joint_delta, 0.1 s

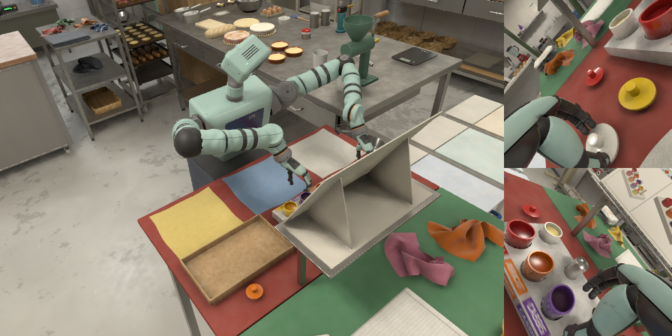R joints 126 54 -96 121 -131 74 -113, 492 -25 953, 1 1 -100, 96 28 1, 48, tips 13 11 105, 20 72 105, 5 70 105. L joints 58 103 -54 129 77 -55 70, 483 336 867, 0 0 -100, -100 9 0, 34, tips 13 -16 105, 20 -62 105, 6 -63 105. Torso joints 153. Base. Camera 1230 -691 1828, -66 43 -62, 59 80 -7

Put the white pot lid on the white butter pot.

R495576480532497508493499t500499500i500500500m500499500 L500500500500500499500501t500500500i500500500m500500500 B500500500
